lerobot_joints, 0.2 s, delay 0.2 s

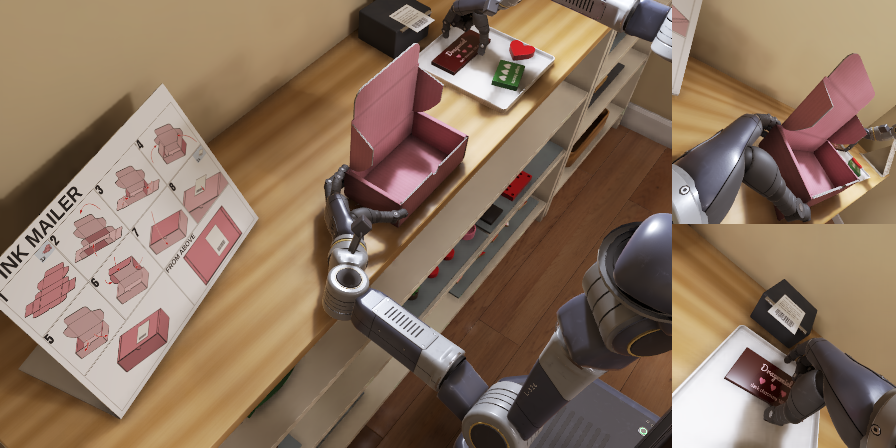R joints 50 72 -74 51 68 -53 -2, 662 -418 838, 0 0 -100, 100 0 0, 52, tips 15 1 125, 15 92 126, 6 43 74, -10 40 66, -21 39 60. L joints 45 23 -49 76 96 -53 -3, 548 65 851, -4 -97 -22, -100 6 -6, 96, tips 16 22 118, 21 -115 119, 4 -113 122, -13 -111 119, -29 -106 101. Torso joints 513. Base. Camera 87 763 1816, 38 -49 -79, -78 -63 1
{"right_j1.pos": 50.5, "right_j2.pos": 72.1, "right_j3.pos": -74.3, "right_j4.pos": 51.2, "right_j5.pos": 67.8, "right_j6.pos": -53.4, "right_j7.pos": -2.0, "right_grip.pos": 54, "right_thumb_x.pos": 15.0, "right_thumb_y.pos": 1.1, "right_thumb_z.pos": 124.6, "right_index_x.pos": 14.9, "right_index_y.pos": 91.9, "right_index_z.pos": 125.9, "right_middle_x.pos": 5.9, "right_middle_y.pos": 43.4, "right_middle_z.pos": 74.4, "right_ring_x.pos": -9.7, "right_ring_y.pos": 40.5, "right_ring_z.pos": 65.8, "right_little_x.pos": -20.8, "right_little_y.pos": 38.7, "right_little_z.pos": 59.7, "left_j1.pos": 45.0, "left_j2.pos": 23.0, "left_j3.pos": -49.5, "left_j4.pos": 75.7, "left_j5.pos": 96.3, "left_j6.pos": -53.4, "left_j7.pos": -3.0, "left_grip.pos": 100, "left_thumb_x.pos": 15.7, "left_thumb_y.pos": 21.7, "left_thumb_z.pos": 118.1, "left_index_x.pos": 21.3, "left_index_y.pos": -115.4, "left_index_z.pos": 119.0, "left_middle_x.pos": 4.1, "left_middle_y.pos": -112.6, "left_middle_z.pos": 121.9, "left_ring_x.pos": -12.6, "left_ring_y.pos": -111.0, "left_ring_z.pos": 119.4, "left_little_x.pos": -28.5, "left_little_y.pos": -106.0, "left_little_z.pos": 100.9, "t1.pos": 513.4, "forward.pos": 0.0, "left.pos": 0.0, "turn_left.pos": 0.0}

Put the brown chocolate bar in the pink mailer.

{"right_j1.pos": 50.0, "right_j2.pos": 70.0, "right_j3.pos": -74.4, "right_j4.pos": 49.7, "right_j5.pos": 66.9, "right_j6.pos": -51.4, "right_j7.pos": -3.1, "right_grip.pos": 53, "right_thumb_x.pos": 15.0, "right_thumb_y.pos": 1.2, "right_thumb_z.pos": 124.6, "right_index_x.pos": 14.9, "right_index_y.pos": 92.6, "right_index_z.pos": 126.0, "right_middle_x.pos": 5.9, "right_middle_y.pos": 43.4, "right_middle_z.pos": 74.3, "right_ring_x.pos": -9.8, "right_ring_y.pos": 40.5, "right_ring_z.pos": 65.9, "right_little_x.pos": -20.5, "right_little_y.pos": 38.7, "right_little_z.pos": 59.9, "left_j1.pos": 45.0, "left_j2.pos": 23.0, "left_j3.pos": -49.5, "left_j4.pos": 75.7, "left_j5.pos": 96.2, "left_j6.pos": -53.4, "left_j7.pos": -2.9, "left_grip.pos": 100, "left_thumb_x.pos": 12.7, "left_thumb_y.pos": 11.7, "left_thumb_z.pos": 121.1, "left_index_x.pos": 21.1, "left_index_y.pos": -102.9, "left_index_z.pos": 123.9, "left_middle_x.pos": 3.9, "left_middle_y.pos": -110.0, "left_middle_z.pos": 122.1, "left_ring_x.pos": -11.6, "left_ring_y.pos": -106.0, "left_ring_z.pos": 121.4, "left_little_x.pos": -28.5, "left_little_y.pos": -105.9, "left_little_z.pos": 101.0, "t1.pos": 513.4, "forward.pos": 0.0, "left.pos": 0.0, "turn_left.pos": 0.0}
